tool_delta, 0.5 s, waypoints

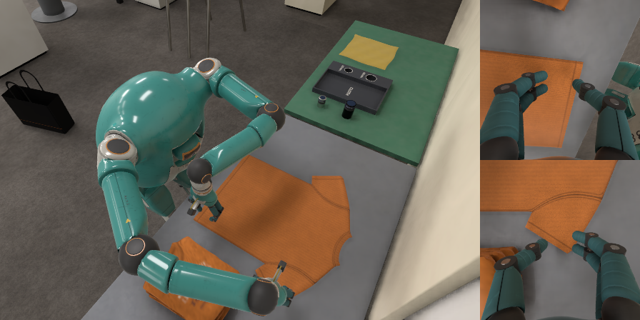R 97 927 273, 22 91 35, 87 -2 -49, 38, tips 0 -28 146, 12 27 147, -12 27 147. L -114 932 522, 0 100 1, -88 -1 48, 38, tips 0 28 146, 12 -27 147, -12 -27 147. Base. Camera 1000, 0 78 63, 100 0 0

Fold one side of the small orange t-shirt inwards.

R491505519499503506501t500500500i500500500m500500500 L507504517500500507499t500500500i500500500m500500500
